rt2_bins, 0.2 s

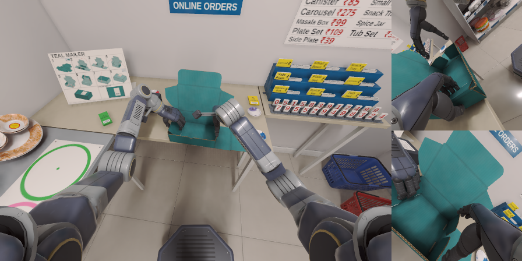R 567 -96 973, 10 -3 -99, 99 -1 10, 96, tips 15 -12 123, 21 105 124, 4 106 126, -12 106 122, -28 104 102. L 605 113 903, 10 -2 -99, 9 100 -1, 37, tips 15 -27 124, 21 -79 126, 4 -79 125, -13 -77 121, -27 -79 109. Base. Head 0 50. Camera 112 0 1470, 64 0 -77, 0 -100 0

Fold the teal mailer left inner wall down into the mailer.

0 123 129 129 131 128 100 0 128 128 128 128 128 128 128 128 128 128 128 128 128 128 128 128 128 128 128 128 128 199 128 128 128 128 129 128 129 129 128 128 128 128 128 128 128 128 128 128 128 128
